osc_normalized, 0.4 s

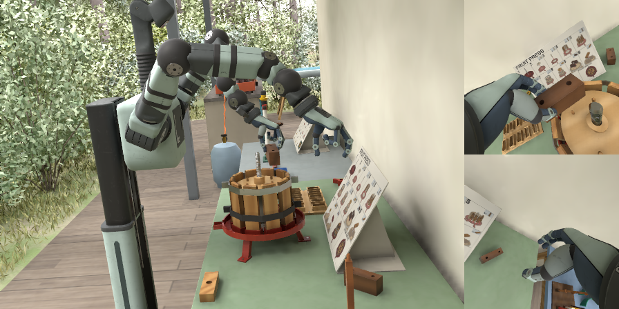R 576 -401 385, 0 0 -100, 92 -39 0, 57, tips 13 4 104, 20 74 105, 5 74 105, -8 34 55. L 434 -2 311, 3 -30 -95, -100 -8 0, 28, tips 13 -16 104, 20 -57 106, 6 -56 105, -9 -36 47. Base. Camera 427 -1552 686, -8 97 -24, 99 6 -10

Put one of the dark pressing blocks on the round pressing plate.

[0.002, -0.001, -0.001, 0.000, 0.000, 0.000, -0.43, 0.000, 0.000, 0.000, 0.000, 0.000, 0.000, 0.000, 0.000, 0.000, 0.000, 0.000, 0.000, -0.052, -0.207, -0.181, -0.003, 0.004, -0.111, 0.67, 0.000, 0.000, 0.000, 0.000, 0.000, 0.000, 0.000, 0.000, 0.000, 0.000, 0.000, 0.000, 0.000, 0.000, 0.000]
